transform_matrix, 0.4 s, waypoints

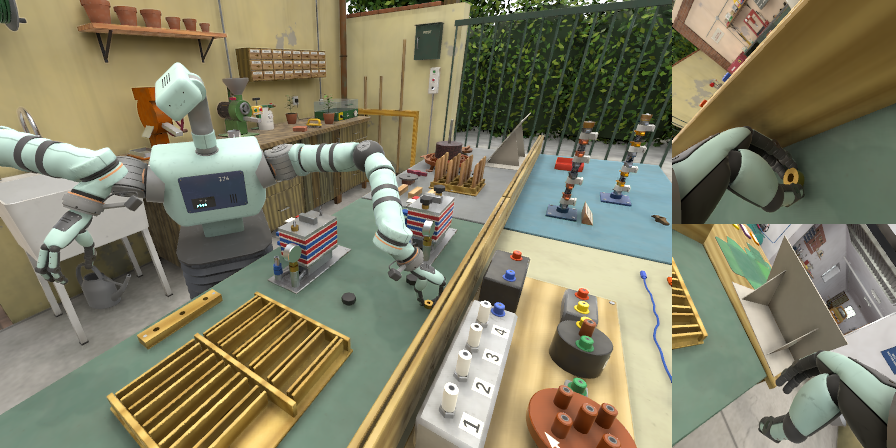R 495 -262 206, -6 -14 -99, 77 -64 5, 38, tips 12 14 104, 20 64 105, 5 65 105. L 639 463 14, 1 0 -100, -42 -91 -1, 14, tips 12 -24 104, 20 -50 105, 5 -51 105. Base. Camera 1145 48 537, -85 30 -44, 34 94 -3
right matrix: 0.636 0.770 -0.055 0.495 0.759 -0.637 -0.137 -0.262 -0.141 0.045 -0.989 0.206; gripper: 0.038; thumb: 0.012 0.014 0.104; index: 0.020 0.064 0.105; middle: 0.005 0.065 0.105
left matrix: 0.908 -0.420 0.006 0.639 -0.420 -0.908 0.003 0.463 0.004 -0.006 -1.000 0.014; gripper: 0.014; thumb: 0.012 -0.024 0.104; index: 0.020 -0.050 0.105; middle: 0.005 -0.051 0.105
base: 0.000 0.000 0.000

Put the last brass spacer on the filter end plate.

right matrix: 0.636 0.770 -0.055 0.495 0.759 -0.637 -0.137 -0.262 -0.140 0.045 -0.989 0.206; index: 0.020 0.065 0.105; middle: 0.005 0.064 0.105
left matrix: 0.923 -0.384 0.010 0.636 -0.384 -0.923 0.000 0.461 0.009 -0.004 -1.000 0.032; gripper: 0.001; thumb: 0.014 -0.037 0.101; index: 0.019 -0.042 0.103; middle: 0.005 -0.045 0.102
